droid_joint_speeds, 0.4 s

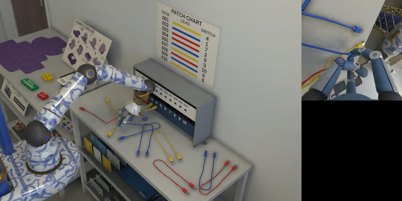R joints -24 60 -36 71 -143 -94 -1, 503 84 56, -54 16 -83, -80 22 56, 20, tips 0 28 102, 13 3 143, -12 3 143. Torso joints 499. Base. Camera -157 -1238 1291, 43 68 -59, 85 -53 0

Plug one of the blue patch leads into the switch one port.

[0.07, -0.12, -0.07, 0.04, 0.53, 0.04, 0.90, 0.97, 0.000, 0.000, 0.000, 0.000, 0.000, 0.000, 0.000, 0.000, 0.000, 0.000, 0.000, 0.000, 0.000]
